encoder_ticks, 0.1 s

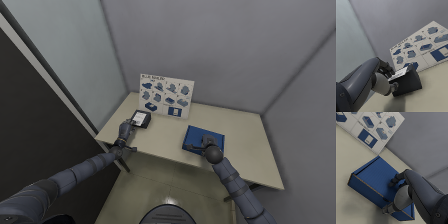R joints 0 20 -26 110 -15 -66 47, 491 -189 86, 17 -4 -98, 96 -20 17, 61, tips 11 -5 124, 21 67 125, 8 76 129, -13 63 121, -28 79 109. L joints 21 38 -58 70 -97 -39 157, 619 262 80, 79 -17 -59, -60 -3 -80, 23, tips 15 -27 124, 21 -65 125, 4 -65 125, -12 -65 121, -28 -66 109. Torso joints 816. Base. Camera 129 5 747, 69 4 -73, 5 -100 0
2047,2276,1748,3301,1878,1294,2584,61,11,-5,124,21,67,125,8,76,129,-13,63,121,-28,79,109,2283,2485,1393,2842,940,1606,3836,23,15,-27,124,21,-65,125,4,-65,125,-12,-65,121,-28,-66,109,816,0,0,2048

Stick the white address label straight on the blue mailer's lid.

2046,2276,1749,3297,1885,1292,2583,58,11,-5,124,21,67,125,8,72,129,-13,63,121,-27,79,109,2310,2462,1386,2803,931,1616,3850,17,15,-31,124,21,-62,125,4,-61,125,-12,-61,121,-28,-60,109,816,0,0,2048
